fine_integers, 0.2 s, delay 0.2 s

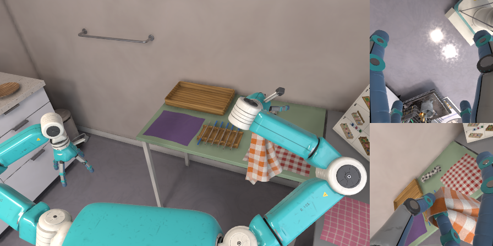R 467 -330 539, 85 -31 -43, -40 14 -91, 0, tips 0 -2 124, 75 0 122, 0 6 126, -75 0 122. L 308 358 329, 0 0 -100, 0 -100 0, 126, tips 0 73 123, 73 0 123, 0 -73 123, -73 0 123. Base. Camera -330 -242 1095, 76 18 -62, 16 -98 -9
46744,-33040,53870,-12861,18281,-11671,0,0,-210,12432,7521,0,12152,0,571,12646,-7522,0,12152,30797,35815,32898,-31415,16,-19,12610,0,7273,12312,7280,0,12308,0,-7277,12309,-7279,0,12309,0,0,0

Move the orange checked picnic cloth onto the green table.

47037,-33060,53752,-12879,18296,-11664,0,0,3284,9089,7491,0,12165,0,-4061,7234,-7491,0,12165,31029,35748,32856,-31414,16,12,12610,0,7273,12312,7281,0,12308,0,-7277,12309,-7279,0,12309,9767,1,5
